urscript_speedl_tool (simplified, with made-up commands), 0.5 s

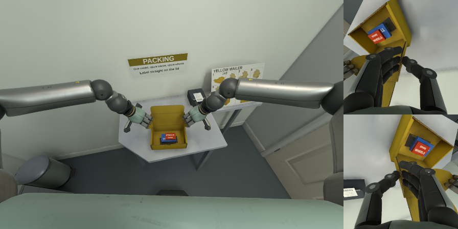R 97 590 398, -36 92 18, -81 -21 -55, 0, tips 0 -10 145, 23 6 147, 0 7 147, -23 7 147. L -142 587 389, 34 92 20, -84 21 49, 0, tips 0 10 144, 23 -6 146, 0 -6 146, -23 -7 147. Base. Head 1 53. Camera 1565, 0 80 60, 100 0 0

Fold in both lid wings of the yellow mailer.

right: speedl(in_tool([0.012, 0.052, 0.024, 0.24, -0.52, 0.97]), a=5)
right: rq_move(254)
right: set_thumb([0.000, 0.000, 0.000])
right: set_index([0.000, 0.000, 0.000])
right: set_middle([0.000, 0.000, 0.000])
right: set_ring([0.000, 0.000, 0.000])
left: speedl(in_tool([0.015, -0.054, 0.023, -0.23, -0.51, -0.97]), a=5)
left: rq_move(254)
left: set_thumb([0.000, 0.000, 0.000])
left: set_index([0.000, 0.000, 0.000])
left: set_middle([0.000, 0.000, 0.000])
left: set_ring([0.000, 0.003, -0.002])
set_base([0.000, 0.000, 0.000])
set_head([0.00, 0.00])
